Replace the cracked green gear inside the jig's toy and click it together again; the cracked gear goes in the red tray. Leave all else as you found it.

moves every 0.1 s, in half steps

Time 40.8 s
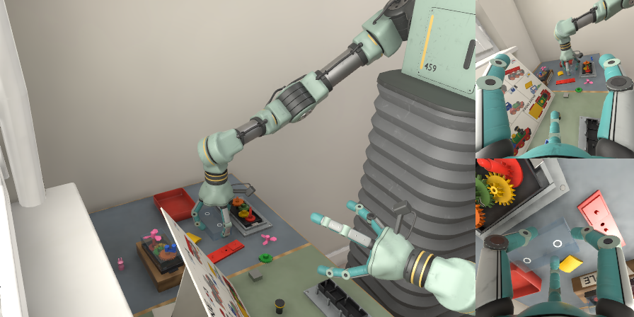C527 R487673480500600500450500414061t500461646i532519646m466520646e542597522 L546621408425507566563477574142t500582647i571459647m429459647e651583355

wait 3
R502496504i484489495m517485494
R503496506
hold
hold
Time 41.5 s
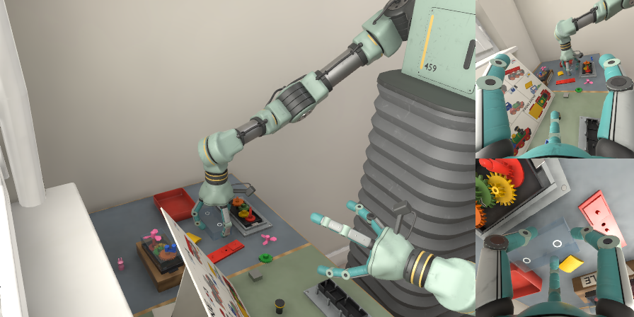C527 R487673480500600500450500414061t500460646i532518646m466519646e542597522 L546621408425507566563477574142t500582647i571459647m429459647e651583355

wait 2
Rt500509498i492494498m509493498
Rt500501500i499500500m501500500
Rt500499500i501501500m499501500
Rt500497500i502501500m498501500
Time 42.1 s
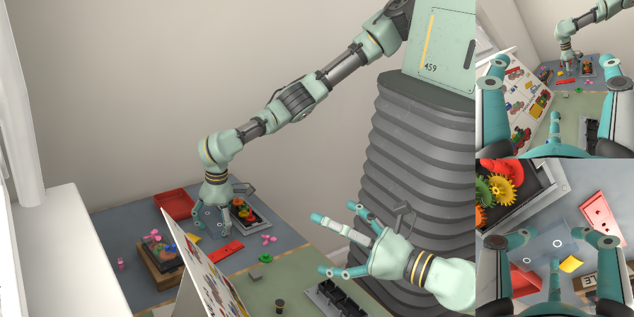C527 R487673480500600500450500414065t500458647i533520646m464521647e542597523 L546621408425507566563477574142t500582647i571459647m429459647e651583355

Rt500496500i503501500m497501500
Rt500494500i507504500m495502500
Rt500496500m496503500
hold
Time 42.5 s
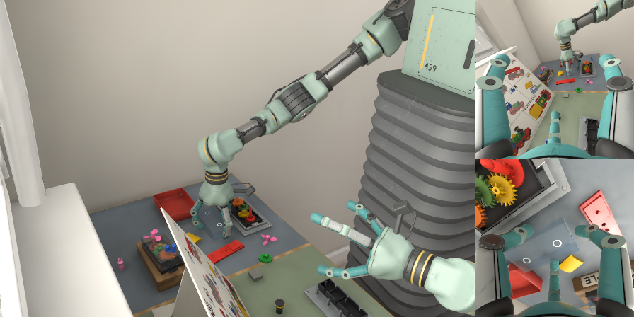C527 R487673480500600500450500414076t500453647i539523646m460523647e542597523 L546621408425507566563477574142t500582647i571459647m429459647e651583355

Rm499501500
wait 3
R503486502
R503470502
R505448507500506500500
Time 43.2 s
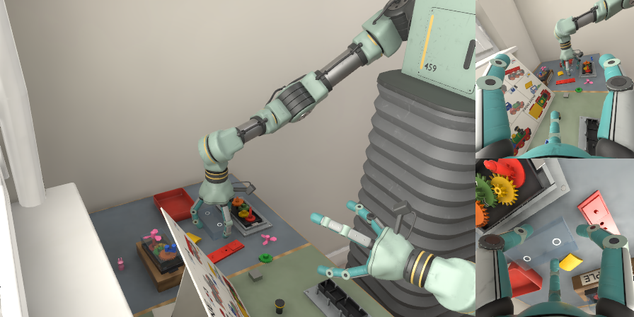C527 R487671480500600500450500414078t500453647i540523646m459523647e542597523 L546621408425507566563477574142t500582647i571459647m429459647e651583355

R508432514500518500500
R517430531500530500500
R526440550498540499500
R537458568498546499500
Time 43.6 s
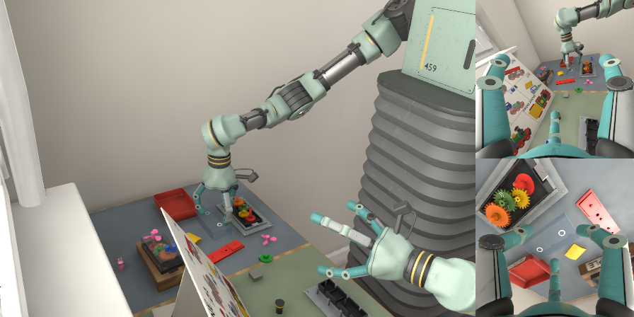C527 R490662484500600500438500422078t500453647i540524646m459523647e542599530 L546621408425507566563477574142t500582647i571459647m429459647e651583355

R543474578498548499500
R546484584500550500500
R548490585500550500500
R546494584501550498500
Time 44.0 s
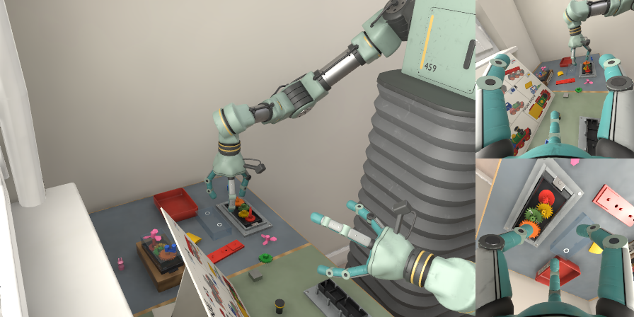C527 R496660496499600500420499440078t500453647i540524646m459523647e546603545 L546621408425507566563477574142t500582647i571459647m429459647e651583355

R544500579501548498500
R536502565501540498500
R524504542
hold
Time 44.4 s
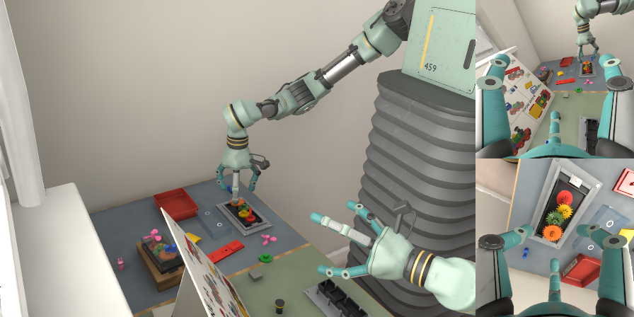C527 R501660505500600500410500457078t500453647i540524646m459523647e550605555 L546621408425507566563477574142t500582647i571459647m429459647e651583355

R506502510
hold
hold
hold
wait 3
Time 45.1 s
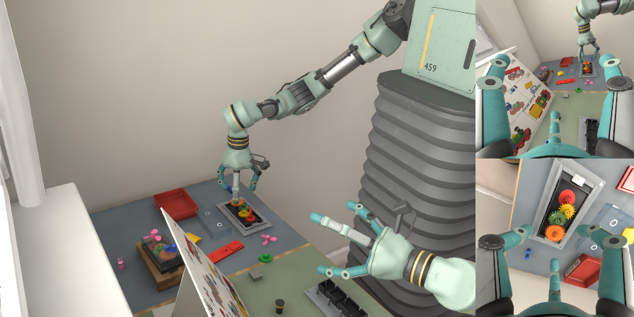C527 R501661506500600500409500458078t500453647i540524646m459523647e551605556 L546621408425507566563477574142t500582647i571459647m429459647e651583355

R501498498
hold
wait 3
R501504503t500508500i493496500m507496500
R499512502t500512500i490494500m510494500
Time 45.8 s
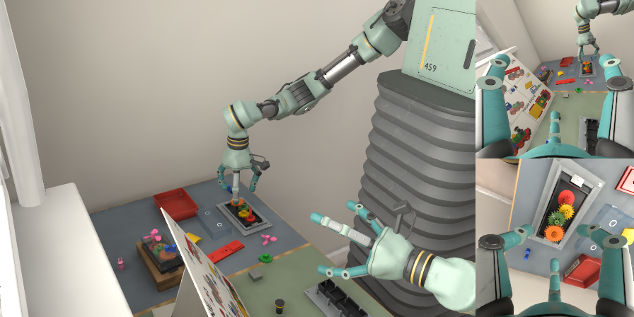C527 R501661506500600500409500458075t500454647i539523646m460523647e551605556 L546621408425507566563477574142t500582647i571459647m429459647e651583355

R500518500t500512500i490494500m510494500
R500522500t500504499i495497499m506497499
R502522501t500503500i498499500m502499500
R502522501t500504499i495497499m505497499
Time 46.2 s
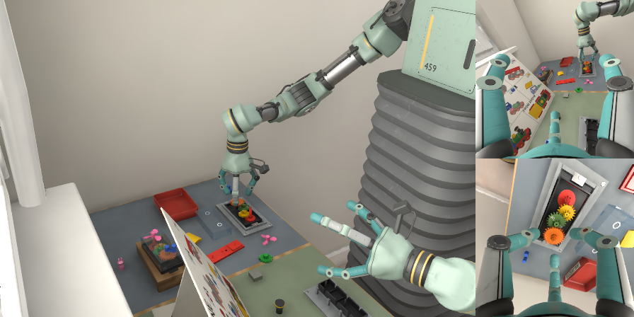C527 R501664506500600500409500458054t500465646i530518646m470517646e551606555 L546621408425507566563477574142t500582647i571459647m429459647e651583355

R502522501t500511498i488493497m512493497
R502522501t500502500i497498500m503498500
Rt500497501i503502501m497502501
R502508501
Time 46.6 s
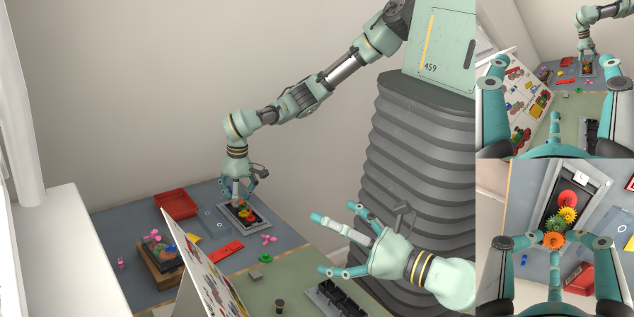C527 R501668505500600500409500458043t500469646i525515646m475514646e552607554 L546621408425507566563477574142t500582647i571459647m429459647e651583355

hold
hold
hold
Rt500504500i497498500m503498500
Rt500505500m504498500
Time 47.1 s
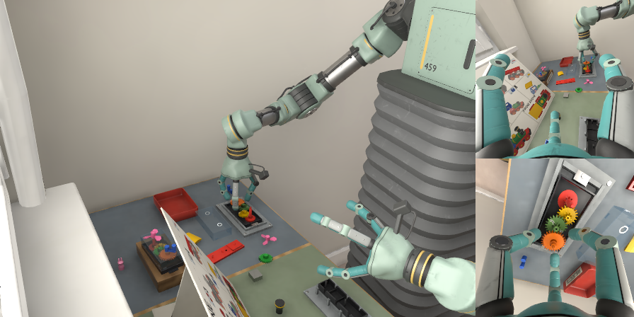C527 R501668505500600500409500458050t500467647i528517646m471516646e552608554 L546621408425507566563477574142t500582647i571459647m429459647e651583355

Rt500505500i496498500m504498500
Rt500505500i496498500m504498500
Rt500505500i497498500m504498500
Rt500499500i497498500m504498500
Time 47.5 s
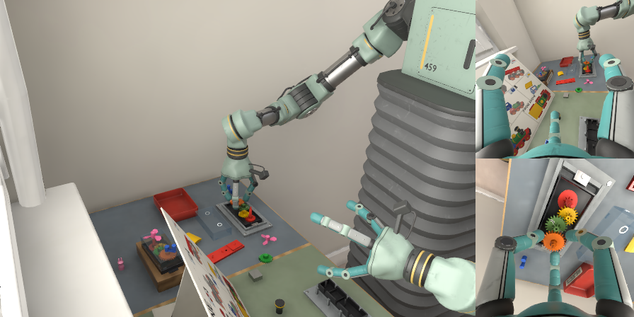C527 R501668505500600500409500458040t500472647i524514646m475514647e552608554 L546621408425507566563477574142t500582647i571459647m429459647e651583355

Ri497498500m499500500
Ri496498501m499500500
Rt500507498i496497498m506497498
Rt500512496i492495496m512493495
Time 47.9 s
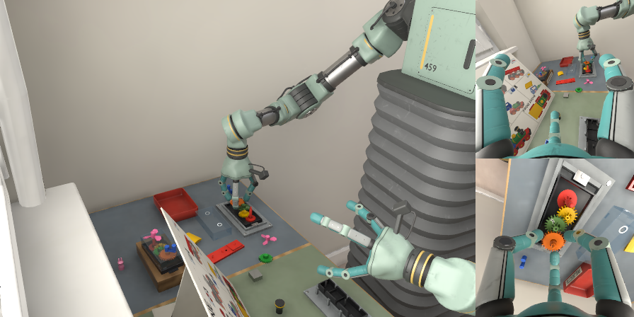C527 R501668505500600500409500458039t500471647i522513647m476514647e552608554 L546621408425507566563477574142t500582647i571459647m429459647e651583355

Rt500511497m511494496
Rt500503499i497498498m506497498
R503500502t500502500i497498499m504498499
R503498502t500503499i496497498m505497498
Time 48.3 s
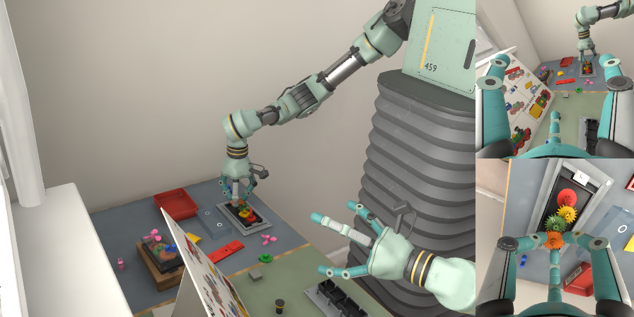C527 R501668505500600500409500458029t500478645i519511645m481511645e552607554 L546621408425507566563477574142t500582647i571459647m429459647e651583355

R503494502t500504499i494497498m507496498
R503482502t500505498i493496497m508496497
R499468506500496500500t500506498i492495497m509495496
R480452523499484502500i493496497m508496496e484482512
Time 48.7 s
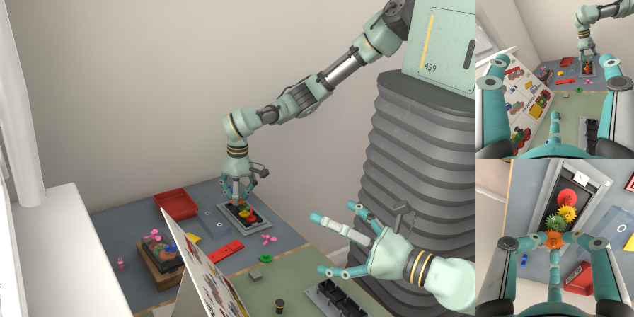C527 R501666506500600500409500458028t500477645i519511645m481511645e552607555 L546621408425507566563477574142t500582647i571459647m429459647e651583355

R457446547499470502500e476470518
R429458574498458499500e470464520
R413482593498450499500
R410518596498446499500
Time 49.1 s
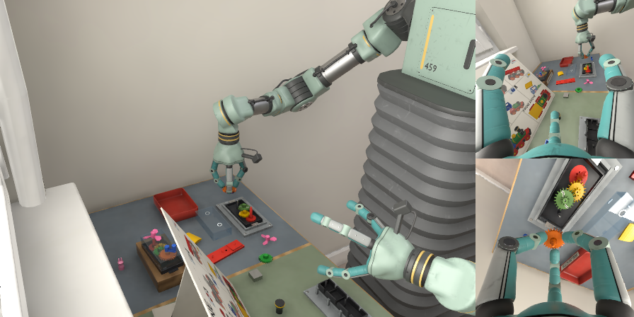C527 R493660514500600500418500442028t500477645i519511645m481511645e548603558 L546621408425507566563477574142t500582647i571459647m429459647e651583355

R418548589500446500500i492495496m508495496
R442570564502454501500t500508497i490495495m510494495
R466578538501466503500t500509496i489494494m512493494
R487568518501480503500t500510496i488493494
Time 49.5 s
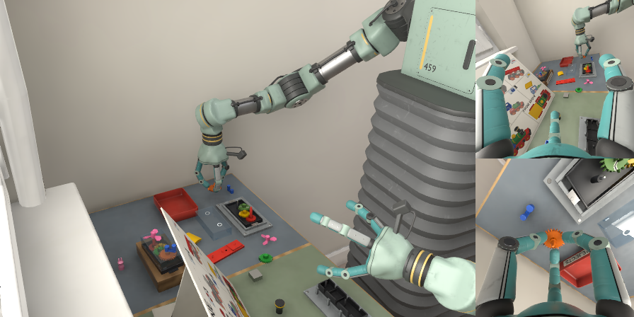C527 R482669525501600500435500424028t500477645i519511645m481511645e545600556 L546621408425507566563477574142t500582647i571459647m429459647e651584355

R496550507
R501528503
Rt500506498i493496497m508496497
hold
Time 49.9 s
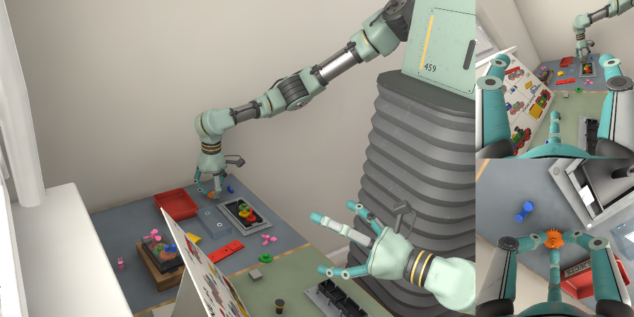C527 R481675526500600500438500422028t500477646i519511645m481511645e545601553 L546621408425507566563477574142t500582647i571459647m429459647e651584355

hold
hold
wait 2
Rt500501499i497499499m503498498
Rt500494500i505503500m495503500
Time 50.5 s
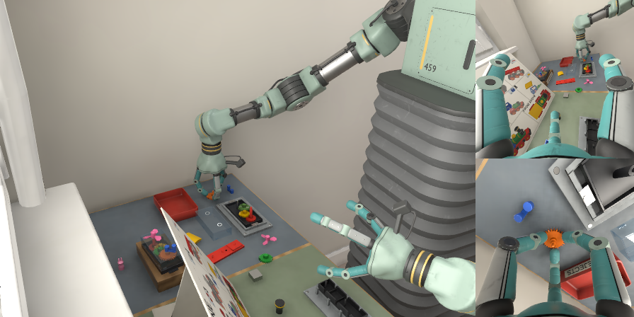C527 R481675526500600500438500422028t500477646i519511645m481511645e545601553 L546621408425507566563477574142t500582647i571459647m429459647e651584355

Rt500489501i510506501m490506501
Rt500489501i511506502m489507502
hold
Ri503502501
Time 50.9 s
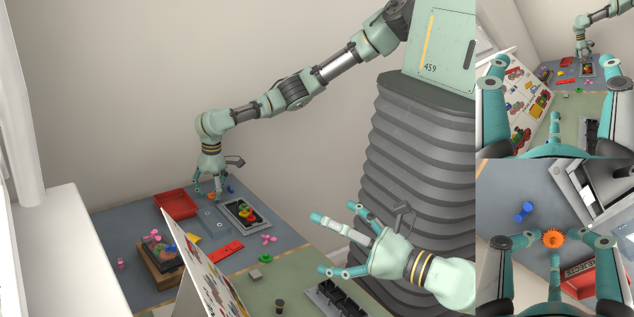C527 R481675526500600500438500422051t500466646i529516647m471517647e545601553 L546621408425507566563477574142t500582647i571459647m429459647e651584355

hold
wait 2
R502492501500498500500
R504472500500494500500
R506446497500486500500
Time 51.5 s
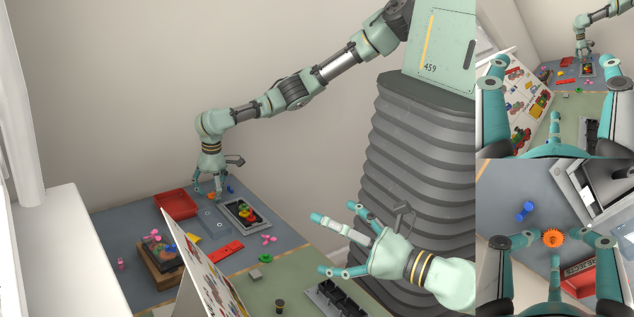C527 R482674525500600500439500421053t500465646i530517647m470517647e545601553 L546621408425507566563477574142t500582647i571459647m429459647e651584355

R521420484500474500500
R538410467500462500500
R561424443500452500500
R579448423500446500500
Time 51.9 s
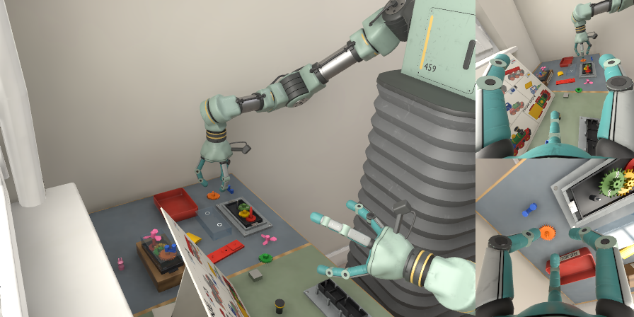C527 R487662520499600500455500411053t500465646i530517647m470517647e546600559 L546621408425507566563477574142t500582647i571459647m429459647e651584355

R593470411500444500500
R596482406500444500500
R592492410500448500500
R583502421499454497500
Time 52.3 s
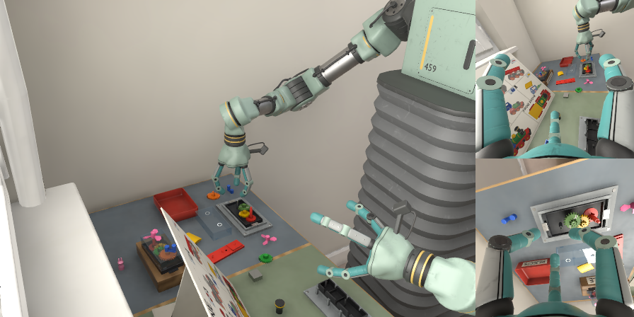C527 R500660507499600500481500402053t500465646i530517647m470517647e549603559 L546621408425507566563477574142t500582647i571459647m429459647e651584355

R558506444499466497500
hold
R516502488
R506502497
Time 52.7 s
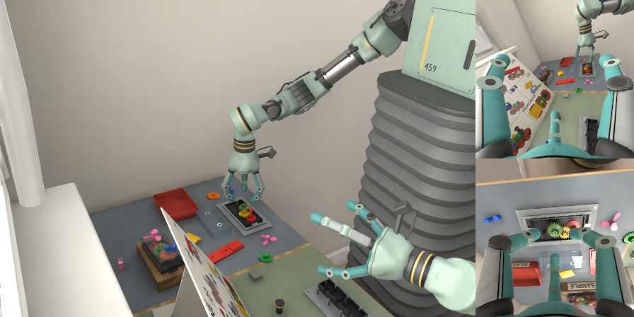C527 R506661501500600500493500400053t500465646i530517647m470517647e550605556 L546621408425507566563477574142t500582647i571459647m429459647e651584355

hold
hold
hold
hold
R502520501t500501500i497498499m503498499
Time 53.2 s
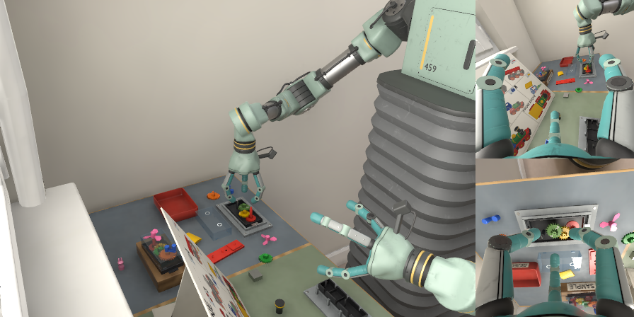C527 R506661501500600500493500400053t500465646i530517647m470517647e550605556 L546621408425507566563477574142t500582647i571459647m429459647e651584355

R503542502t500506499i492495498m508495498
R503552502t500502500i497498499m503498499
R503546502t500506499i492496498m508495498
R501528503t500499501i503502501m497502501
